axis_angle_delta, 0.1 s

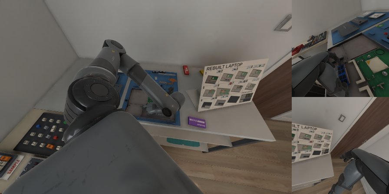R 582 -241 375, 0 0 -100, 100 0 0, 96, tips 17 -13 122, 29 106 123, 6 107 125, -18 107 121. L 331 244 33, 14 10 -98, 74 -67 4, 36, tips 18 -11 114, 27 -82 115, 6 -45 63, -14 -43 56. Base. Head 48 55. Camera 99 53 606, 39 43 -82, 74 -68 0

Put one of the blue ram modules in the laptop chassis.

right position: 0.0 0.0 0.0
left position: -0.1 -0.1 -0.7; rotation: -0.91 -0.38 0.18 0.1; gripper: 2.1; thumb: 0.1 -1.1 -0.1; index: -0.1 1.1 -0.1; middle: 0.0 0.0 0.0; ring: 0.0 0.0 0.0
head: -0.1 0.0
